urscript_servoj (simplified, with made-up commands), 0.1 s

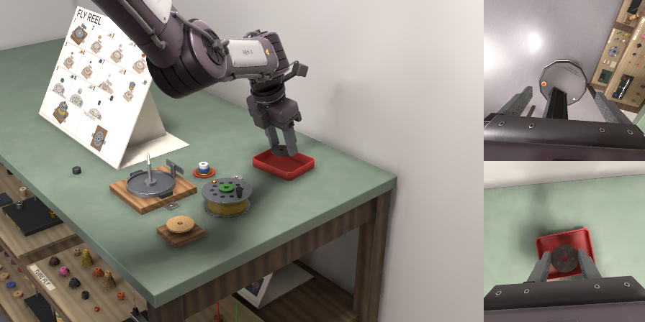R joints -1 35 38 54 -32 -57 -114, 338 -705 54, 8 -30 -95, -97 -25 0, 47. L joints -27 16 -24 135 12 -104 42, 271 142 191, 0 0 -100, 42 -91 0, 110. Torso joints 930. Base. Camera -707 -124 623, 81 -37 -45, -43 -90 -2
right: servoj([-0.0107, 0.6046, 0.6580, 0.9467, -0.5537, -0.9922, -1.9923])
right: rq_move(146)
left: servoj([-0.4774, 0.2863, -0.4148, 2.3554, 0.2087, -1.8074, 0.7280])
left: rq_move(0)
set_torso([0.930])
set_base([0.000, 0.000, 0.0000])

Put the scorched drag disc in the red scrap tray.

right: servoj([0.0018, 0.6106, 0.6325, 0.9073, -0.5312, -0.9646, -2.0016])
right: rq_move(179)
left: servoj([-0.4743, 0.2863, -0.4164, 2.3538, 0.2079, -1.8090, 0.7294])
